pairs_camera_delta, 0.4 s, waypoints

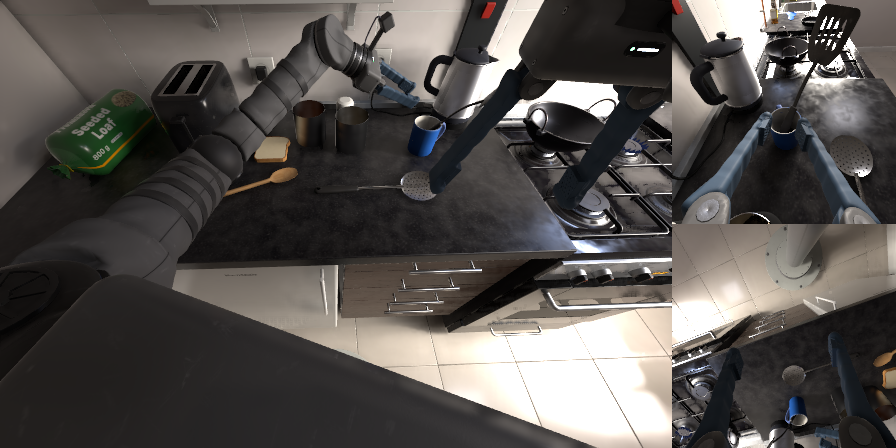R 186 -43 270, 0 57 82, -99 -13 9, 124. L 192 -337 624, 86 17 48, 3 92 -39, 36. Camera 1416, 0 -57 -82

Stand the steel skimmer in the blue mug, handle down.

R: position x=+0 y=+0 z=+0 | L: position x=-13 y=-5 z=-12 rotation rx=-0.2 ry=+0.2 rz=+0.2
